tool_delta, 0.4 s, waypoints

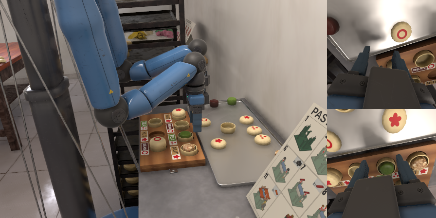R 83 467 909, -1 100 0, 6 0 -100, 65. L 117 462 1103, 0 100 0, -45 0 -89, 53. Base. Camera 544, -3 40 91, 100 7 0

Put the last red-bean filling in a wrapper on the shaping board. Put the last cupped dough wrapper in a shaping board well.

R582465510501501499500 L513415510501500468497 B501500500
